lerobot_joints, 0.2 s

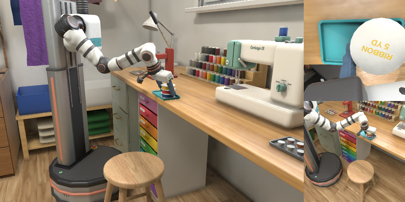R joints 35 -13 81 10 -98 -48, 549 -68 791, 25 38 -89, 84 -55 0, 71. Torso joints 684. Camera 948 -1242 1097, -35 89 -28, 93 36 -1
{"j1.pos": 34.8, "j2.pos": -12.8, "j3.pos": 80.6, "j4.pos": 10.0, "j5.pos": -98.5, "j6.pos": -47.8, "grip.pos": 74, "t1.pos": 684.4}

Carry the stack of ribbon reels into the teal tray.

{"j1.pos": 34.8, "j2.pos": -12.7, "j3.pos": 80.4, "j4.pos": 10.2, "j5.pos": -98.3, "j6.pos": -47.8, "grip.pos": 100, "t1.pos": 684.3}
